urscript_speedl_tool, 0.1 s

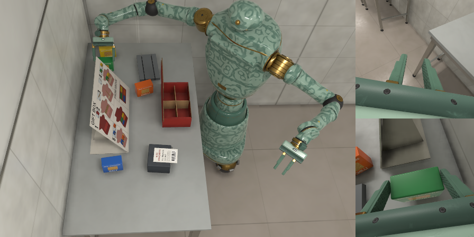R -341 1379 1331, 5 66 -75, -100 -1 -7, 95. L 523 1307 636, -55 53 -65, -76 0 65, 31. Base. Camera 2352, 5 83 56, 100 -5 0

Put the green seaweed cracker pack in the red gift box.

speedl(in_tool([0.185, -0.101, -0.087, 0.08, -0.07, -0.07]), a=5) # right
rq_move(46) # right
speedl(in_tool([0.000, 0.000, 0.000, 0.00, 0.00, 0.00]), a=5) # left
rq_move(184) # left
set_base([0.000, 0.000, 0.00])
